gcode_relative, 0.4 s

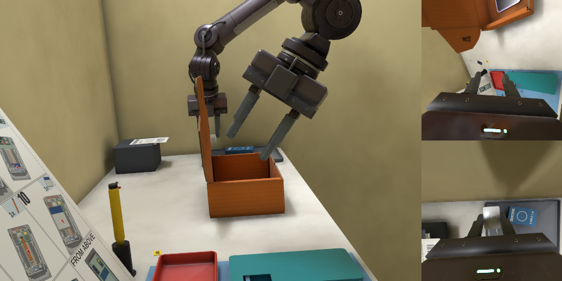R 443 -561 70, 2 -34 -94, -100 -4 -1, 37. L 371 48 160, 59 -1 -81, -76 35 -55, 48. Base. Camera 417 639 278, 2 -98 -19, -100 0 -8

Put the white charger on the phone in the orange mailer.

T1 G91 G1 X-33.6 Y61.6 Z39.8 A-0.1 B0.1 C15.5 S28.5
